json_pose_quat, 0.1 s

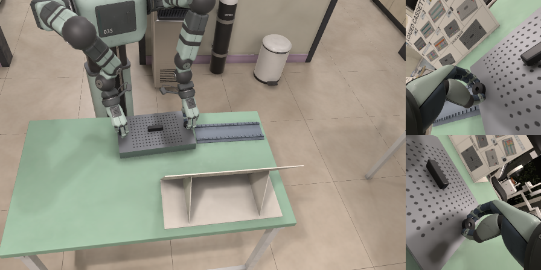R 384 -96 58, 0 2 -100, 100 -2 0, 22, tips 12 21 104, 20 55 105, 5 57 106, -9 36 47. L 452 153 58, 0 -1 -100, -100 1 0, 22, tips 12 -20 104, 21 -55 105, 5 -55 105, -8 -36 47. Base. Camera 1203 -307 1048, -52 38 -77, 48 87 11
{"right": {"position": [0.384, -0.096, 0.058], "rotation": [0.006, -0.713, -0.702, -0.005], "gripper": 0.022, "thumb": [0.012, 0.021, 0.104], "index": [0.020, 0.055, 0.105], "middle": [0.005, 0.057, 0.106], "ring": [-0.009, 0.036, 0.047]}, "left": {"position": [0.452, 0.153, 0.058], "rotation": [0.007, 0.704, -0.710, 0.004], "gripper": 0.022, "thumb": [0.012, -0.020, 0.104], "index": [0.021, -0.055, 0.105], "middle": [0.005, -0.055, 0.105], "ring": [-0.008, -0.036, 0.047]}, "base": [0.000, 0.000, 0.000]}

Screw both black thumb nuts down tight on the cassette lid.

{"right": {"position": [0.384, -0.097, 0.057], "rotation": [0.002, -0.801, -0.599, 0.000], "gripper": 0.008, "thumb": [0.014, 0.039, 0.099], "index": [0.019, 0.047, 0.103], "middle": [0.005, 0.045, 0.102]}, "left": {"position": [0.451, 0.152, 0.058], "rotation": [0.008, 0.606, -0.796, 0.003], "gripper": 0.007, "thumb": [0.014, -0.038, 0.099], "index": [0.019, -0.046, 0.102], "middle": [0.005, -0.046, 0.102]}}
